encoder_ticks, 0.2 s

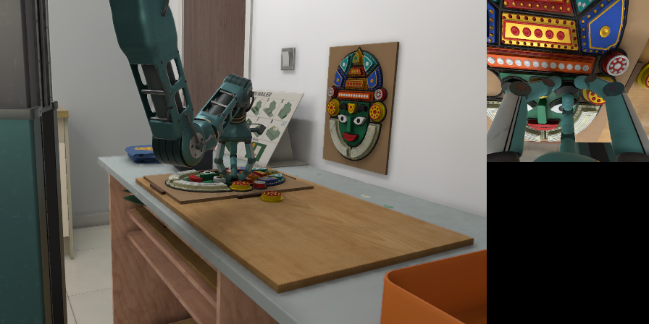R joints -47 16 106 19 -89 152, 346 334 49, 1 -3 -100, -17 -99 3, 24, tips 0 -20 153, 17 10 152, -17 10 152. Torso joints 654. Base. Camera 67 -801 302, 25 95 -18, 97 -25 3
1511,2234,3256,2265,1040,3777,24,0,-20,153,17,10,152,-17,10,152,654,0,0,2048

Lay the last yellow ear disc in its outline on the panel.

1511,2238,3261,2265,1032,3780,25,0,-21,153,18,10,152,-18,11,152,654,0,0,2048
